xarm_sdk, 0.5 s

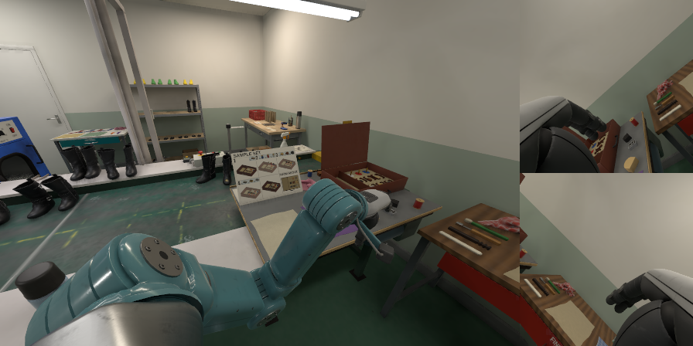R 498 -190 301, 52 0 -85, 85 0 52, 96, tips 15 -12 123, 21 106 124, 4 106 125. L 509 180 304, 47 -1 -88, -88 0 -47, 96, tips 15 12 123, 21 -106 124, 4 -106 125. Base. Head 54 26. Camera 98 74 598, 52 73 -43, 81 -58 0
right.set_servo_cartesian([498.3, -190.0, 300.9, 148.4, 0.0, 90.1])
right.set_gripper_position(850)
right.move_thumb(15.0, -12.0, 123.1)
right.move_index(21.2, 105.6, 124.2)
right.move_middle(4.1, 106.3, 125.3)
left.set_servo_cartesian([509.1, 179.5, 304.1, -152.1, -0.4, -90.0])
left.set_gripper_position(850)
left.move_thumb(15.2, 12.0, 123.1)
left.move_index(21.2, -105.7, 124.2)
left.move_middle(4.1, -106.2, 125.3)
base.move(0.0, 0.0, 0.0)
head.move(54.4, 25.8)

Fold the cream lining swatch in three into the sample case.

right.set_servo_cartesian([498.4, -189.3, 300.8, 148.3, 0.1, 90.2])
left.set_servo_cartesian([509.3, 180.0, 303.9, -152.2, -0.4, -90.0])
base.move(140.7, -16.0, 13.8)
